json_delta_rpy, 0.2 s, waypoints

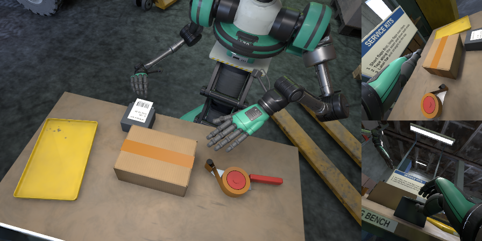R 370 -332 78, 81 54 -23, 25 4 97, 28, tips 15 25 124, 21 68 126, 4 68 125, -12 68 122, -28 71 109. L 519 75 250, 14 -12 -98, -80 57 -18, 28, tips 56 -104 74, 26 -140 101, 4 -153 102, -17 -145 98, -40 -123 85. Base. Camera 952 30 875, -54 -16 -83, -40 91 8

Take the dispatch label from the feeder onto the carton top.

{"right": {"position": {"x": 18.1, "y": 8.4, "z": -0.6}, "rotation": {"roll": 0.4, "pitch": 0.1, "yaw": 0.0}, "grip": 0.30, "thumb": {"thumb_x": -0.2, "thumb_y": -0.3, "thumb_z": 0.6}, "index": {"index_x": 0.0, "index_y": 0.4, "index_z": -0.8}, "middle": {"middle_x": 0.0, "middle_y": -0.6, "middle_z": -1.1}, "ring": {"ring_x": 0.0, "ring_y": 0.8, "ring_z": 0.0}, "little": {"little_x": 0.1, "little_y": -0.1, "little_z": 0.0}}, "left": {"position": {"x": 0.1, "y": 0.6, "z": -0.6}, "thumb": {"thumb_x": -0.4, "thumb_y": 0.0, "thumb_z": 0.1}, "index": {"index_x": 0.4, "index_y": -2.8, "index_z": -3.7}, "middle": {"middle_x": 0.1, "middle_y": 1.0, "middle_z": 0.5}, "ring": {"ring_x": 0.0, "ring_y": 0.0, "ring_z": 0.1}, "little": {"little_x": 0.5, "little_y": 1.1, "little_z": 1.5}}, "base": {"forward": -0.5, "left": 0.3, "turn_left": 0.0}}
